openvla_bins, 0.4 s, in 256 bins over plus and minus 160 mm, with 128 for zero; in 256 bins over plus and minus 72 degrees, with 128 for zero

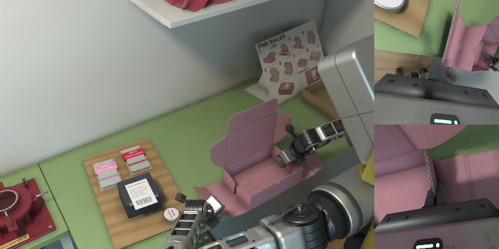R 367 150 1465, -21 48 85, 85 -34 40, 3. L 83 297 1239, 28 28 92, 70 -71 1, 0. Base. Camera 1060, -2 -78 -63

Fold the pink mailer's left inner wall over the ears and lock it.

128 128 128 128 128 128 1 151 71 122 128 119 133 0 128 128 128
